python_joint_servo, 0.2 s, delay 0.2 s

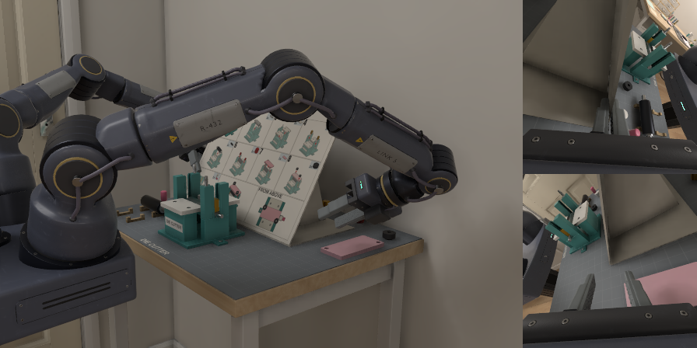R joints 31 59 -2 50 24 103 -101, 507 -338 75, -22 82 -53, 86 -9 -50, 44. L joints 21 68 25 49 6 94 -83, 557 145 77, -39 -75 -53, -86 9 50, 3. Torso joints 502. Base. Camera -352 -1029 422, 67 70 -23, 72 -69 1
right.servo_j([0.548, 1.027, -0.038, 0.875, 0.421, 1.798, -1.765])
right.gripper.move(0.044)
left.servo_j([0.368, 1.188, 0.437, 0.855, 0.108, 1.637, -1.445])
left.gripper.move(0.003)
torso.move(0.502)
base.move(0.000, 0.000, 0.000)

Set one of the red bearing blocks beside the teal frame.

left.servo_j([0.326, 1.179, 0.448, 0.928, 0.121, 1.547, -1.413])
left.gripper.move(0.005)
